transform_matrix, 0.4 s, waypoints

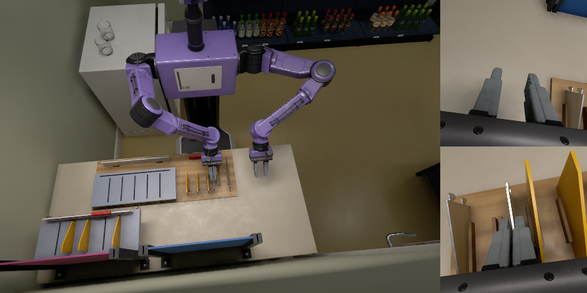R 480 28 55, 70 0 -72, 0 -100 0, 7. L 512 244 137, 70 0 -72, 1 -100 0, 32. Base. Camera 859 11 1205, -42 5 -90, 10 100 1
right matrix: 0.719 0.003 0.695 0.480 0.001 -1.000 0.004 0.028 0.695 -0.002 -0.719 0.055; gripper: 0.007
left matrix: 0.716 0.006 0.698 0.512 0.005 -1.000 0.004 0.244 0.698 0.000 -0.716 0.137; gripper: 0.032
base: 0.000 0.000 0.000

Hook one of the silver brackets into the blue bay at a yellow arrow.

right matrix: 0.717 0.003 0.697 0.481 0.002 -1.000 0.002 0.027 0.697 0.000 -0.717 0.059; gripper: 0.000
left matrix: 0.717 0.008 0.697 0.512 0.006 -1.000 0.006 0.243 0.697 -0.001 -0.717 0.137
